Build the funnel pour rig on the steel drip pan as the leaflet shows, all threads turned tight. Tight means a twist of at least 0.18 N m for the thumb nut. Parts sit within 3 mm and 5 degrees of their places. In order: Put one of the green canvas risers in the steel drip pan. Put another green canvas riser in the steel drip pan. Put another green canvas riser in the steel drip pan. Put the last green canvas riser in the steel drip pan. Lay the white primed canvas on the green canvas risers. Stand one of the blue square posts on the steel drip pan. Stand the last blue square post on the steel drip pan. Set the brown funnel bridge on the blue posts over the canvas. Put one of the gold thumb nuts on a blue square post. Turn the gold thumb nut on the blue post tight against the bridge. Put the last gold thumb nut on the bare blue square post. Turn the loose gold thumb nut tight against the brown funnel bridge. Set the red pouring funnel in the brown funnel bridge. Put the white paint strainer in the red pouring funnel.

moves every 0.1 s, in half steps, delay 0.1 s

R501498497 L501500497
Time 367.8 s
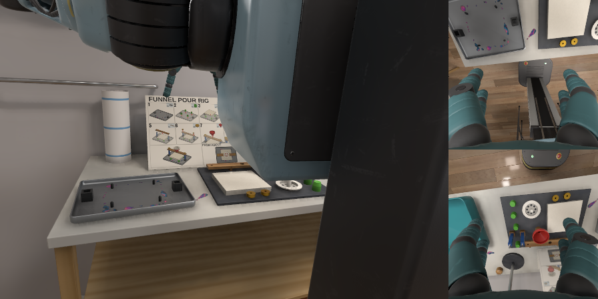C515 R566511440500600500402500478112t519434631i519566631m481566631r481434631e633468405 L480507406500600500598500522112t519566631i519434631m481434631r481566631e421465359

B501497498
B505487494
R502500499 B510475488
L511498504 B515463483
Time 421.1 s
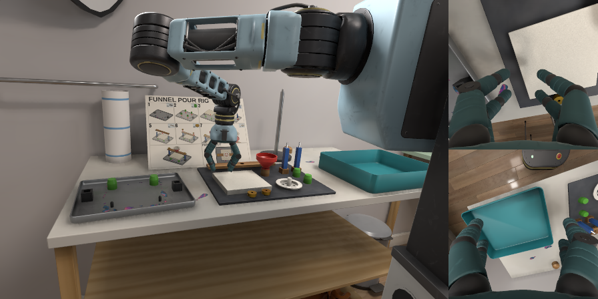C515 R640511463500600500400500497112t519434631i519566631m481566631r481434631e699468416 L507564445499600499600501507038t518527631i519473631m481473631r481527631e465485383

L630502517502498499500
L632502516
L632502516501498497500
L630502517499498498500
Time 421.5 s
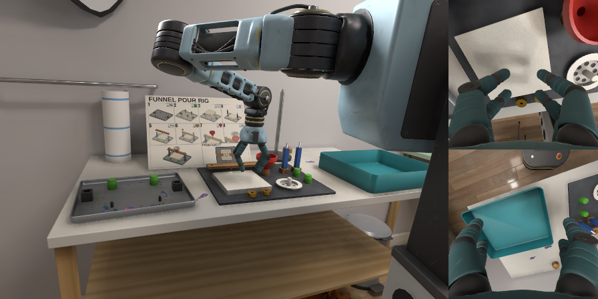C515 R640511463500600500400500497112t519434631i519566631m481566631r481434631e699468416 L527565448499600500600501508038t518527631i519473631m481473631r481527631e473485401

L631502519499496498500e572502599
L633502518
L631502519
L630502517502498499500
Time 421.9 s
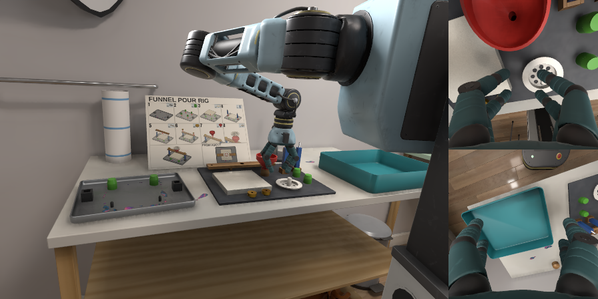C515 R640511463500600500400500497112t519434631i519566631m481566631r481434631e699468416 L551565451499600499600501509038t518527631i519473631m481473631r481527631e487485418

L627502516
L613502514501498497500
L590502511501498497500
L558500507
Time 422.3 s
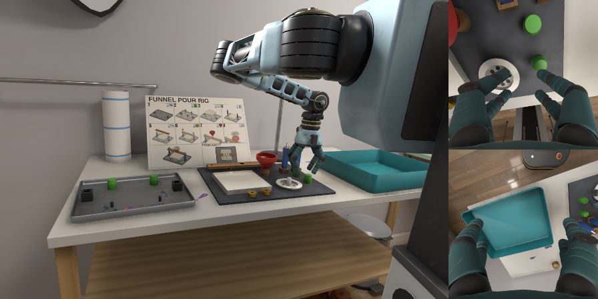C515 R641511463500600500400500497112t519434631i519566631m481566631r481434631e699468415 L573566454499600499599501511038t518527631i519473631m481473631r481527631e503488429

L528500503
hold
hold
hold
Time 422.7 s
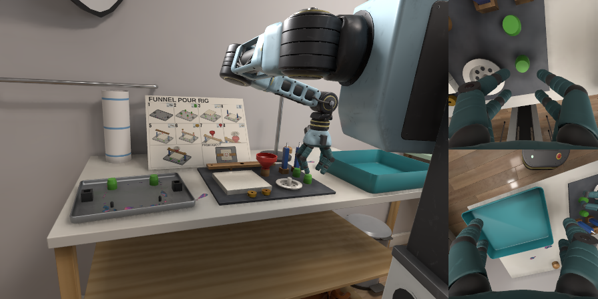C515 R640511463500600500400500497112t519434631i519566631m481566631r481434631e699468415 L575566455500600500599500511038t518527631i519473631m481473631r481527631e506489430

hold
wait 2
L495500498
hold
hold
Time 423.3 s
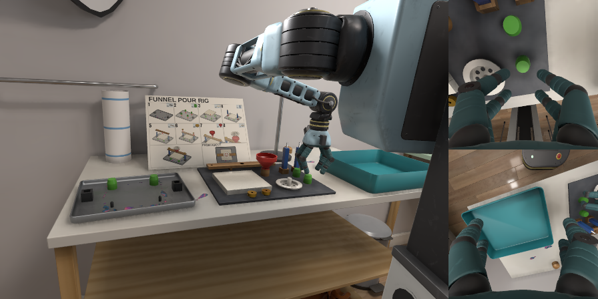C515 R640511463500600500400500497112t519434631i519566631m481566631r481434631e699468415 L575566455500600500599500511038t518527631i519473631m481473631r481527631e506489430

hold
hold
L499518498
L500536500
L500544500
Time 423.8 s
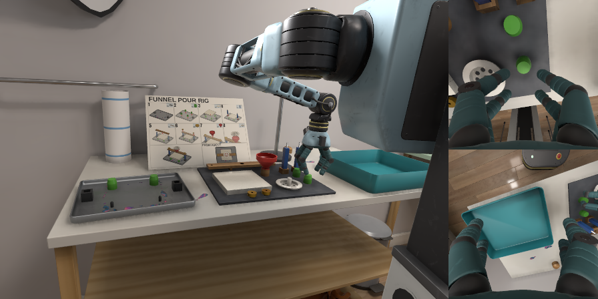C515 R640511463500600500400500497112t519434631i519566631m481566631r481434631e699468415 L575569455500600499599500511038t518527631i519473631m481473631r481527631e506490430

L498538501
L499524498
hold
hold
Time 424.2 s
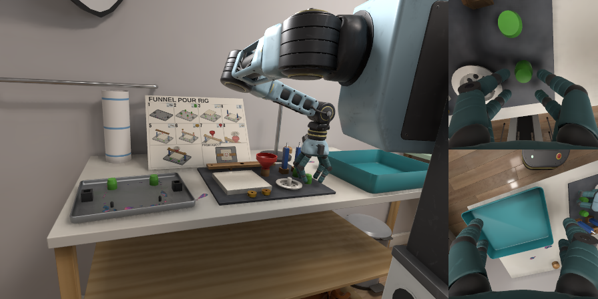C515 R640511463500600500400500497112t519434631i519566631m481566631r481434631e699468415 L575574455500600500599500511038t518527631i519473631m481473631r481527631e507493430

hold
Lt500495500i500506500m500506500r500494500
Lt500496500i500505499m500505499r500496499
Lt500487496i500520493m500521493r500480494
Lt500496500i500505500m500505500r500496500
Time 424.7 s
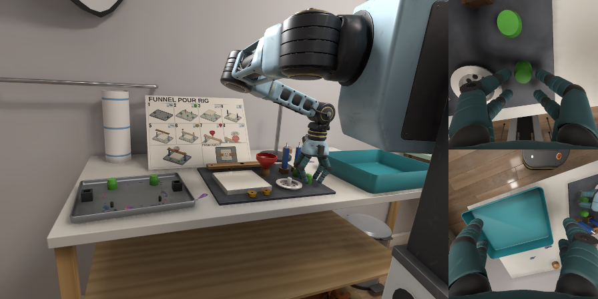C515 R640511463500600500400500497112t519434631i519566631m481566631r481434631e699468415 L575574455500600500599500511029t518523631i519478631m481478631r481523630e507493430

Lt500500501i500502501m500502501r500498501
Lt500501501i500500501m500497502r500502502
Lt500487495i500519492m500517492r500482493
Lt500475488i500535480m500534480r500466480
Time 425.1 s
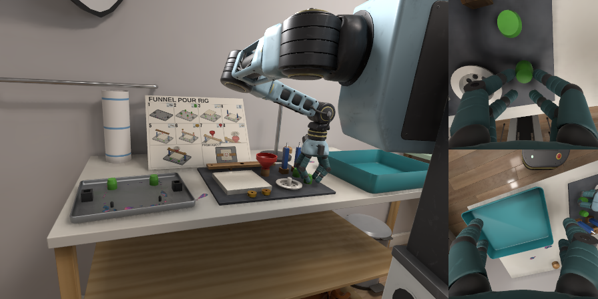C515 R640511463500600500400500497112t519434631i519566631m481566631r481434631e699468415 L575574455500600500599500511023t518521631i519482631m481484630r481517630e507493430

Lt500471484i500540472m500537473r500462473
Lm500527479r500472479
Lt501472486i500542471m500529479r500471479
hold
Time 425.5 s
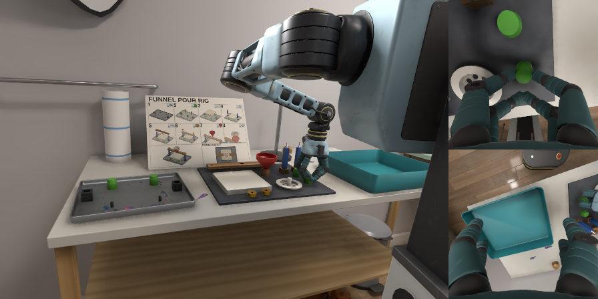C515 R640511463500600500400500497112t519434631i519566631m481566631r481434631e699468415 L575574455500600500599500511018t518518629i519483630m481496625r481505626e507493430

hold
L496474495500498500500
L488448492500496500500
L461430482500486500500e453456483
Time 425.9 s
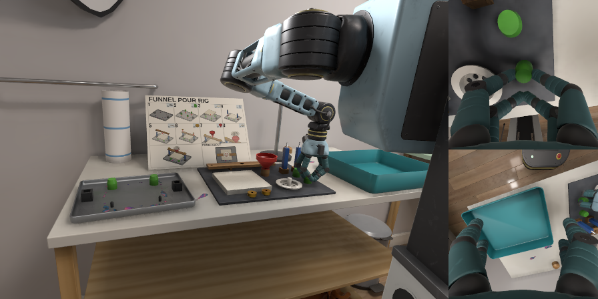C515 R640511463500600500400500497112t519434631i519566631m481566631r481434631e699468415 L575572455500600500599500512018t519518629i519484630m481496626r481506626e506491430

L432430471500476500500
L408450460500466500500
L394474453500460500500
L387494452498458501500
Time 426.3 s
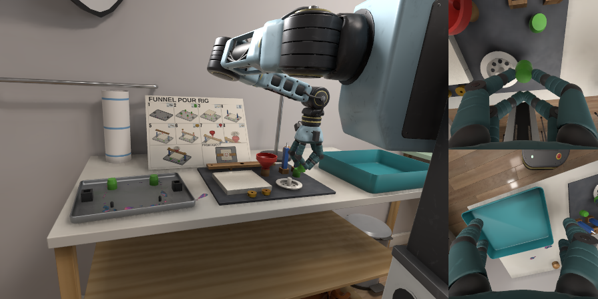C515 R640511463500600500400500497112t519434631i519566631m481566631r481434631e700468415 L563561450500600501596499526018t519518629i519484630m481496626r481506626e491485422

L385502452498458501500
L385506452498458501500
L384506451498458501500
L384506451498456501500
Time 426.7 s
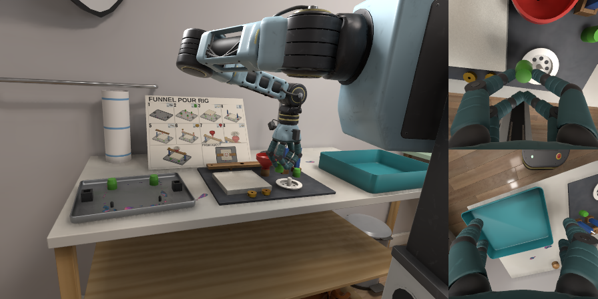C515 R640511463500600500400500497112t519434631i519566631m481566631r481434631e700468415 L542561442501600501586499550018t519518629i519484630m481496626r481506626e475485405

L384506451498456501500
L384506451499456503500t499473487i501542470m500528478r500471478
L385506452499458503500
L385506452499458503500
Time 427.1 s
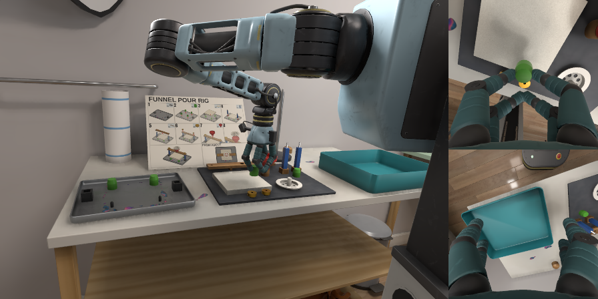C515 R640511463500600500400500497112t519434631i519566631m481566631r481434631e700468416 L522562434501600501570499571018t519518629i519484630m481496626r481506626e465485382

L384506455498458501500
L383504453498458501500
L383504453499458503500e506504386
L381504454499458503500
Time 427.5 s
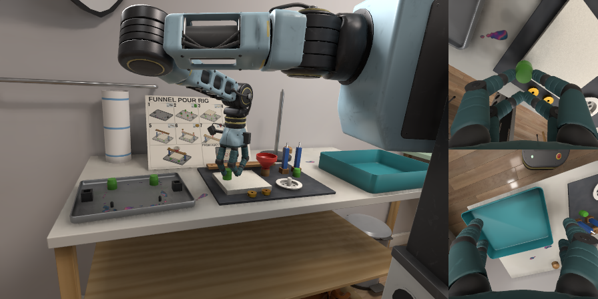C515 R640511463500600500400500497112t519434631i519566631m481566631r481434631e699468416 L501563426501600500550499587018t518518629i519484630m481496626r481506626e464485360

L384506455499456503500
L384506455498456501500
L382504456499458503500
L380504457501458502500e520506445
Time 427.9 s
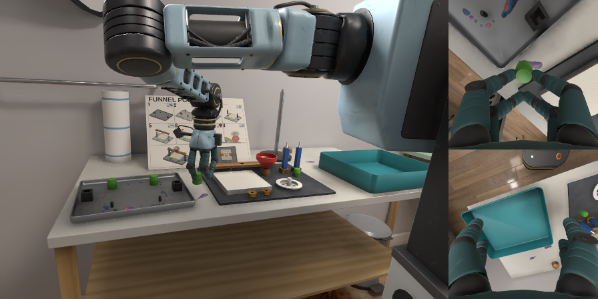C515 R640511463500600500400500497112t519434631i519566631m481566631r481434631e699468416 L480564418501600500525500597018t518518629i519484630m481496626r481506626e467485345

L381504454501458502500
L381504454501458502500
L382504456499458503500
L382504456499458503500e506506489
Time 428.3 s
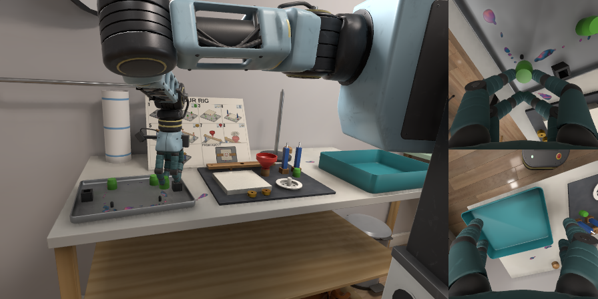C515 R640511463500600500400500497112t519434631i519566631m481566631r481434631e699468416 L459565411501600500499500600018t518518629i519484630m481496626r481506626e469486338

L386504459499460503500e503510497
L406502465501466502500
L430502474501476502500
L460500485499486503500
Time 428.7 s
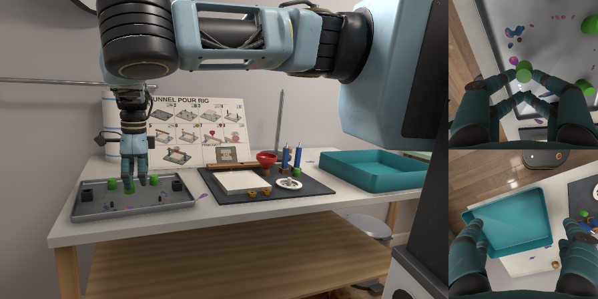C515 R640511463500600500400500497112t519434631i519566631m481566631r481434631e699467416 L440566404501600500476500597018t518518629i519484630m481496626r481506626e470487338

L483498492
hold
hold
L502498499
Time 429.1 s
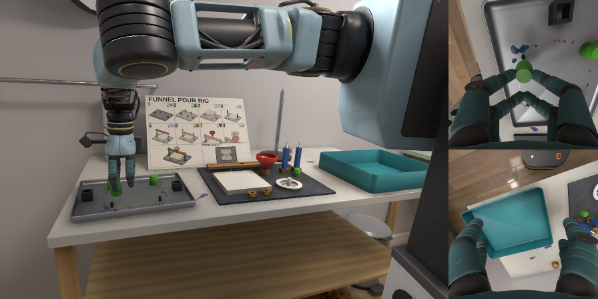C515 R640511463500600500400500497112t519434631i519566631m481566631r481434631e699468416 L436566402500600500472500596018t518518629i519484630m481496626r481506626e470487338

hold
hold
L504498500
hold
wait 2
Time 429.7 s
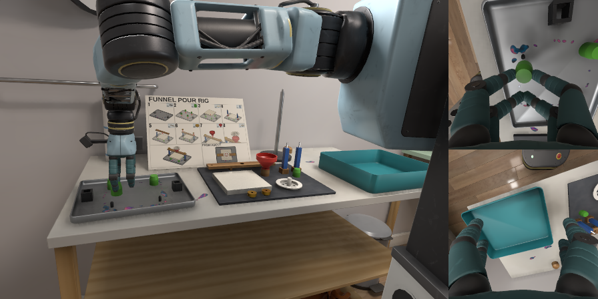C515 R640511463500600500400500497112t519434631i519566631m481566631r481434631e699468416 L436566403500600500472500596018t518518629i519484630m481496626r481506626e470487338

L490506493497500499500
L481514491495500498500
L481520491
L489520496
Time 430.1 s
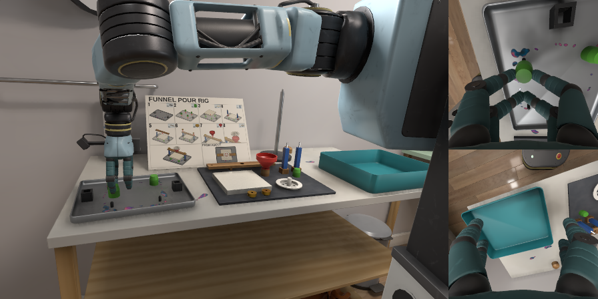C515 R640511463500600500400500497112t519434631i519566631m481566631r481434631e699468416 L434568402501600497472503596018t518518629i519484630m481496626r481506626e469487341

L498520496
L501520497
L503520497t500474487i501541469
L502520499
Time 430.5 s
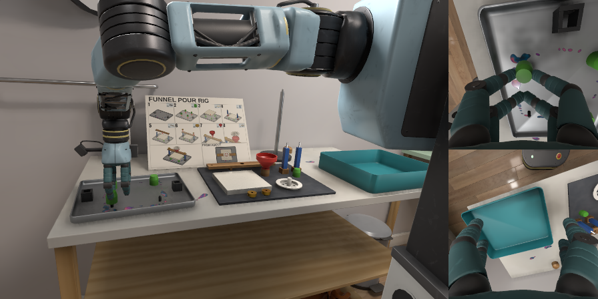C515 R640511463500600500400500497112t519434631i519566631m481566631r481434631e699468416 L433572402501600497472503596018t518518629i519484630m481496626r481506626e468487342

L501522497
L501524497e497508508
L499526498e496510511
L499526498
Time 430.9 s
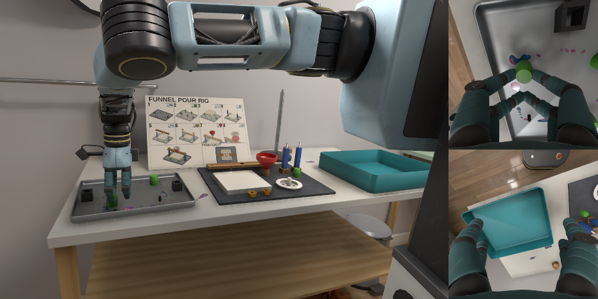C515 R641512462500600500400500497112t519434631i519566631m481566631r481434631e699468416 L434575402500600497472503596018t518518629i519484629m481496626r481506626e468488343

L499522498
Lt501472486i500541472
hold
hold
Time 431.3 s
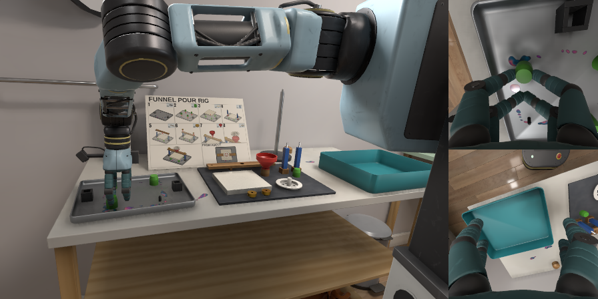C515 R641511462500600500400500497112t519434631i519566631m481566631r481434631e699468416 L433575402499600497472502596018t519518629i519484629m481496626r481506626e467488344

L501512497t500485494i500523489m500516490r500484490
L501508497t499500500i500501500m500501500r500501500
L499502498t499502500i500498500m500498500r500502500
L501494497t500504500i500497500m500496500r500503500
L501474497t500508501i500493501m500486502r500512502
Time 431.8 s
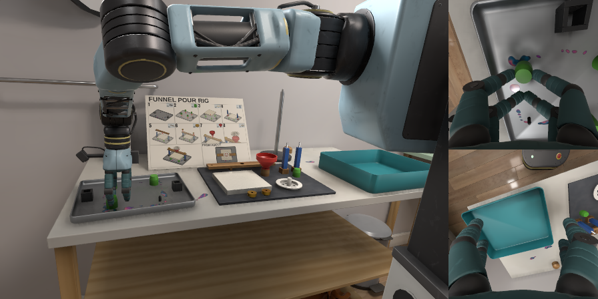C515 R640511463500600500400500497112t519434631i519566631m481566631r481434631e699468416 L433575402500600497472503596024t518521629i519480630m481494627r481509627e468488343

L506450499t500510501i500492501m500484503r500514503
L524426505500506500500t500505501i500494501m500484503r500514503e510496474
L550416513500514500500t500500501m500489502r500510502e513498470
L580430524500522500500m500493502
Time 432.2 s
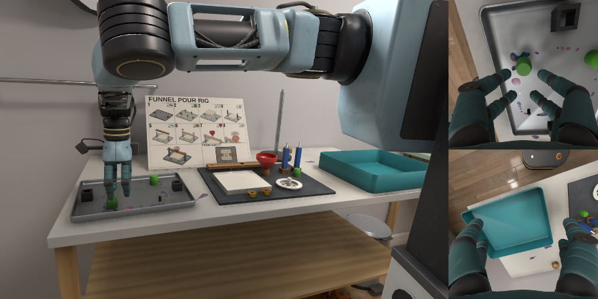C515 R640511463500600500400500497112t519434631i519566631m481566631r481434631e699468416 L435567402500600497474503596038t518528630i519474631m481478629r481522630e469487339

L601454532500528500500t500499501r500504501
L616480536500532500500
L622494538499534498500e495500509
L624500539501536497500
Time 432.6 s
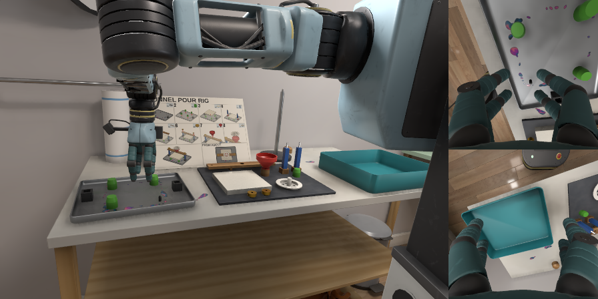C515 R640511463500600500400500497112t519434631i519566631m481566631r481434631e699468416 L453559408499600497490503600037t518527631i519473631m481474631r481526631e470485337

L624502539501536497500
L624502539501536497500
L623502542501534497500
L622502543501534497500e480506568
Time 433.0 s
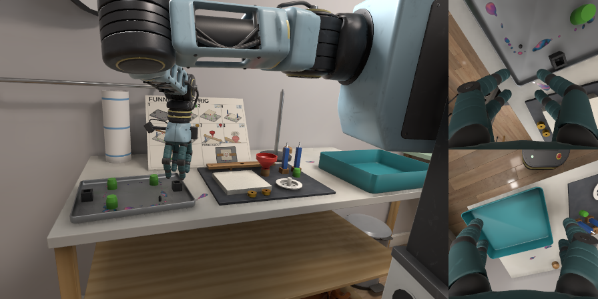C515 R640511463500600500400500497112t519434631i519566631m481566631r481434631e699468416 L474559415499600498512503599037t518527631i519473631m481473631r481527631e467485344

L622502543501534497500
L619500546502536499500
L618500549502536499500
L617502551501536497500
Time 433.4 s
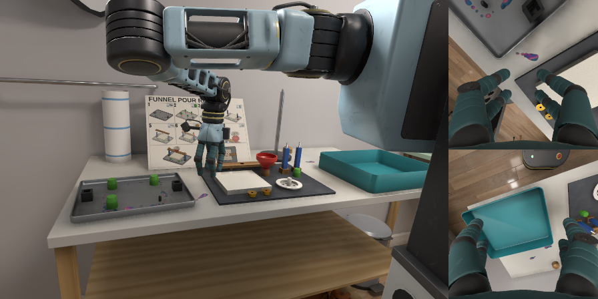C515 R640511463500600500400500497112t519434631i519566631m481566631r481434631e699468416 L495560424498600498533502594037t518527631i519473631m481473631r481527631e464485361

L615502552501534497500
L614502555501534497500
L612502556501536497500
L609502559501536497500e539494634
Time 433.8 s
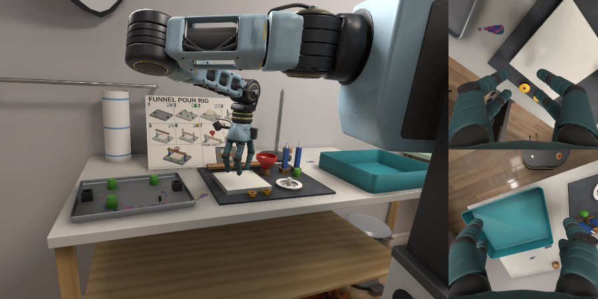C515 R640511463500600500400500497112t519434631i519566631m481566631r481434631e699468416 L515560433499600498552502585037t518527631i519473631m481473631r481527631e466485384

L608502562502536499500
L607500564504534498500
L606500567504534498500
L604500568501534497500
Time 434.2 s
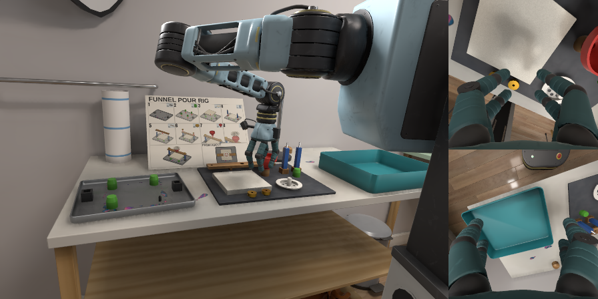C515 R640511463500600500400500497112t519434631i519566631m481566631r481434631e699468416 L534561445499600499570502572037t518527631i519473631m481473631r481527631e476485406

L604502568501536497500
L602502569501536497500
L603502570504534498500
L601506569504534498500e597506566
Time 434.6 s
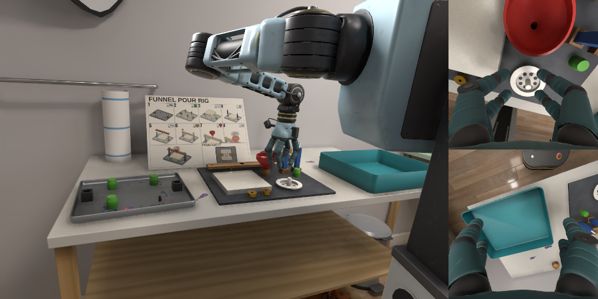C515 R640511463500600500400500497112t519434631i519566631m481566631r481434631e699468416 L552561457499600499583502555037t518527631i519473631m481473631r481527631e492486422

L596510565503532497500
L575518552501526497500
L553524536502518499500
L528520518
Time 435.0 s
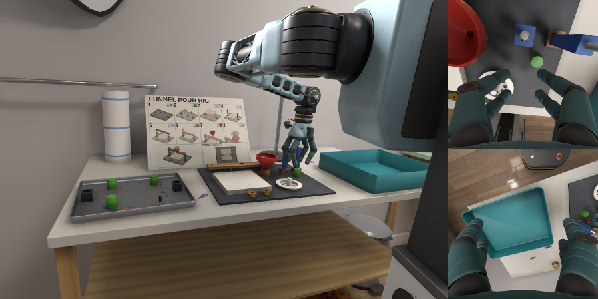C515 R641511463500600500400500497112t519434631i519566631m481566631r481434631e700468415 L568564468500600499592501539037t518527631i519473631m481473631r481527631e507488430

L510510509504504498500
hold
hold
hold
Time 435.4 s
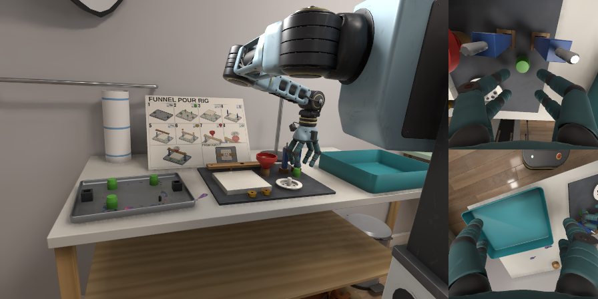C515 R640511463500600500400500497112t519434631i519566631m481566631r481434631e700468415 L571566470500600500593500537037t518527631i519473631m481473631r481527631e508489431

hold
hold
L497500497
hold
hold
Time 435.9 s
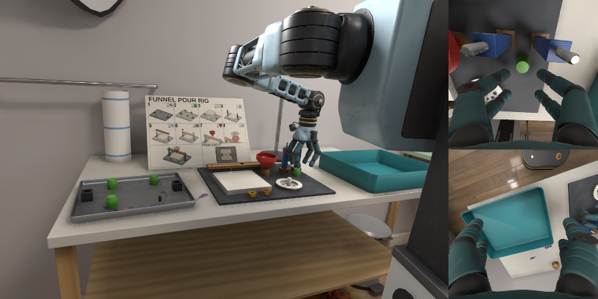C515 R640511463500600500400500497112t519434631i519566631m481566631r481434631e700468415 L571566470500600500593500537037t518527631i519473631m481473631r481527631e508489431

L497498497
hold
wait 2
L499518498
L499538498
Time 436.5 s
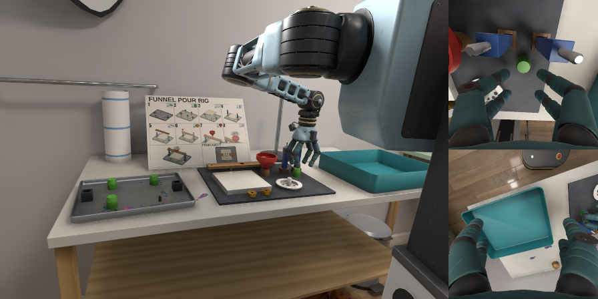C515 R640511463500600500400500497112t519434631i519566631m481566631r481434631e700468415 L570567470500600500593500537037t518527631i519473631m481473631r481527631e508489431

L499546498
L501540497
L501524497
hold
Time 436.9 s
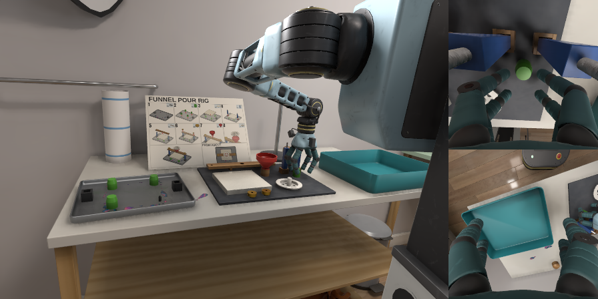C515 R640511463500600500400500497112t519434631i519566631m481566631r481434631e700468415 L570574470500600500593500537037t518527631i519473631m481473631r481527631e510493431

hold
hold
Lt500494500i500505500m500506500r500494500
Lt500496499i500504499m500505499r500496499
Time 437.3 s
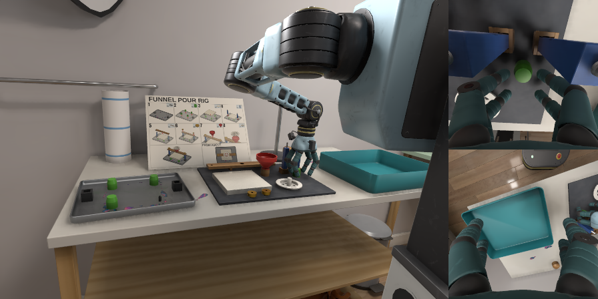C515 R640511463500600500400500497112t519434631i519566631m481566631r481434631e700468415 L571574470500600500593500537036t518526631i519474631m481474631r481526631e510493431

Lt500487496i500520494m500520494r500480494
Lt500495500i500504500m500505500r500496500
Li500502501m500502501r500498501
Lt500498500i500504500m500502501r500499501
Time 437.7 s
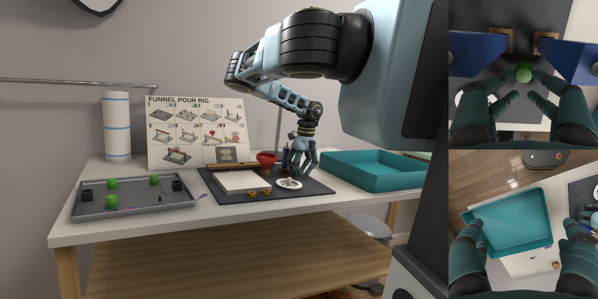C515 R640511463500600500400500497112t519434631i519566631m481566631r481434631e700468415 L571574470500600500593500537023t518519631i519480630m481484630r481516630e510493431

Lt500486494i500524490m500521490r500479491
Lt500475487i500538477m500536477r500464478
Lt500472484i500541471m500535474r500465474
Lt500472485i500542472m500529479r500471479
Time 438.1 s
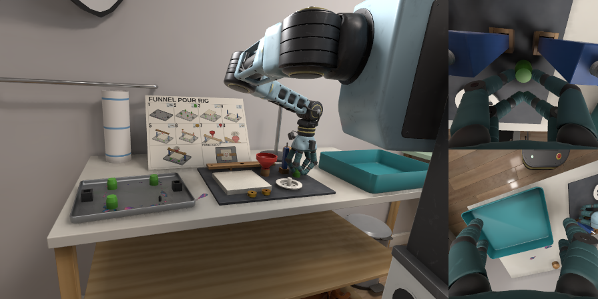C515 R640511463500600500400500497112t519434631i519566631m481566631r481434631e700468415 L570574470500600500593500537018t518517629i519483630m481496626r481505626e510493431

Lt500473486i500541472m500528480
hold
Li500541473m500527480
Lt500474487i500540474m500526480r500473480
L497496497t500475488i500539476m500525482r500474482
L493478494500498500500t500476488i500538476
L485456487500494500500m500525483
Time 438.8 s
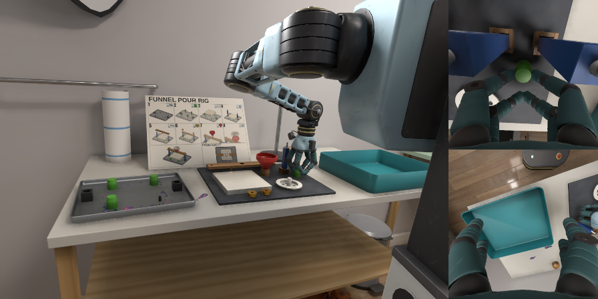C515 R640511463500600500400500497112t519434631i519566631m481566631r481434631e700468415 L570574470500600500593500537018t518517629i519483630m481496626r481506626e509493431

L464446468500482500500t500476489m500524483r500475483
L438452449500470500500
L421470434500462500500
L411484428498458501500
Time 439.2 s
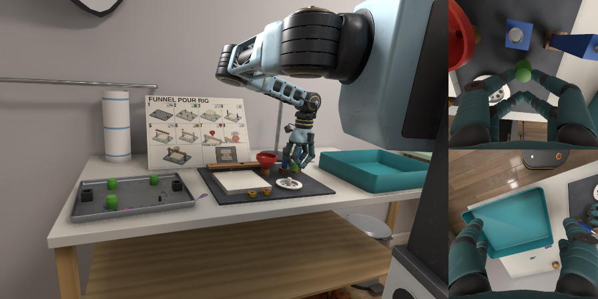C515 R641511463500600500400500497112t519434631i519566631m481566631r481434631e700468415 L561565463500600501586499550018t518517629i519483630m481496626r481506626e497488426

L408496425497456499500t500477489i500537477m500523484r500476484
L408500425498456501500
L407502427498456501500i500536478e422494423
L404502431498456501500t500477490m500523485e428492416
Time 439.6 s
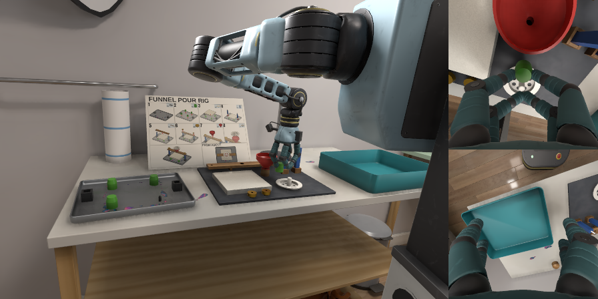C515 R640511463500600500400500497112t519434631i519566631m481566631r481434631e700468415 L547564451500600501572499569018t518517629i519483630m481496626r481506627e481487413

L402502436498454501500e430494406
L401502439498454501500e439498400
L400502441498454501500e443498392
L396502443498456501500t501478490i500535479m500522485r500478485
